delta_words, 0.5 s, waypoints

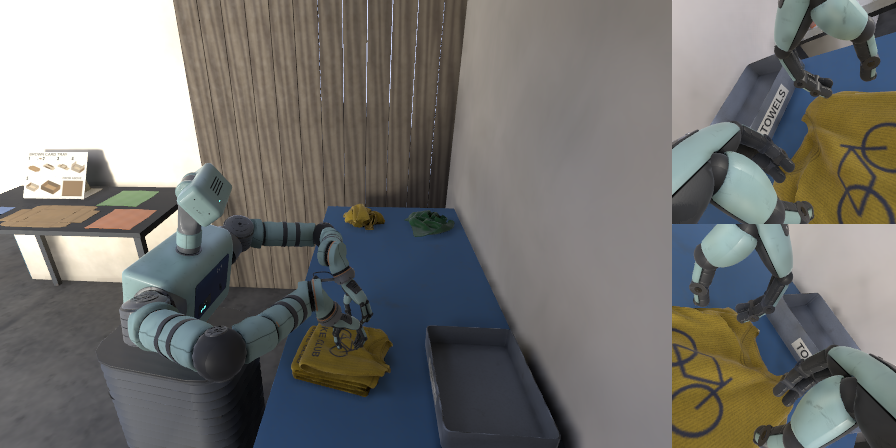R 16 721 794, -4 100 1, 98 3 18, 30, tips 13 18 105, 18 60 105, 4 60 105. L 43 722 905, -3 100 1, -81 -3 59, 30, tips 12 -18 104, 18 -61 105, 3 -60 105. Base. Camera 848, -1 42 91, 100 2 0

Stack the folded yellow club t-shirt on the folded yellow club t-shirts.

R left 90 up 5 away 20 tipnear 1 cw 1 tipright 2 open 1t500500500i500500500m500500500 L left 87 up 6 away 28 ccw 1 tipright 2 open 1t500500500i500499500m500500500 B500500500
